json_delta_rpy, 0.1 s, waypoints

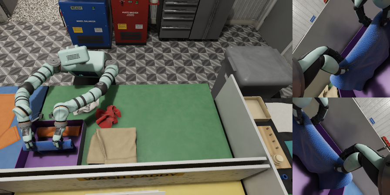R 820 -138 947, 21 2 -98, 95 22 21, 18, tips 13 24 105, 17 54 105, 3 55 105. L 811 10 946, 21 2 -98, -98 9 -20, 17, tips 13 -25 105, 18 -54 105, 4 -54 106. Base. Camera 1176 459 1953, -58 3 -81, -1 100 5

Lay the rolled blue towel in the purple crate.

{"right": {"position": {"x": -2.6, "y": -0.2, "z": -5.0}, "rotation": {"roll": -0.1, "pitch": -1.0, "yaw": 0.0}, "grip": 0.18, "thumb": {"thumb_x": -0.3, "thumb_y": 1.9, "thumb_z": -0.4}, "index": {"index_x": -0.1, "index_y": -1.4, "index_z": -0.6}, "middle": {"middle_x": 0.1, "middle_y": -0.4, "middle_z": -0.4}}, "left": {"position": {"x": -2.9, "y": 0.2, "z": -2.0}, "rotation": {"roll": -0.2, "pitch": 1.2, "yaw": 0.0}, "grip": 0.17, "thumb": {"thumb_x": -0.7, "thumb_y": -2.9, "thumb_z": -0.9}, "index": {"index_x": -0.1, "index_y": 1.2, "index_z": -0.5}, "middle": {"middle_x": 0.0, "middle_y": 1.4, "middle_z": -0.4}}, "base": {"forward": 0.1, "left": -0.4, "turn_left": 0.0}}
